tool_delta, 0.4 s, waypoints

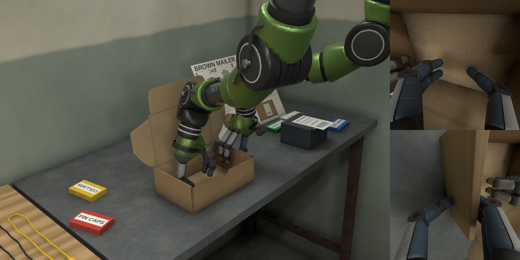R 74 542 1085, -40 87 -28, -64 -48 -60, 6, tips 0 -10 141, 12 13 145, -12 13 145. L -18 545 996, 18 95 27, -73 31 -61, 44, tips 0 31 145, 12 -30 147, -12 -30 147. Base. Camera 575, -2 38 93, 100 5 0

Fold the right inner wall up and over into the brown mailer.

R500499495488500500494t500519491i500480490m500476488 L503503506501500500512t500512502i500500500m500500500 B500500500
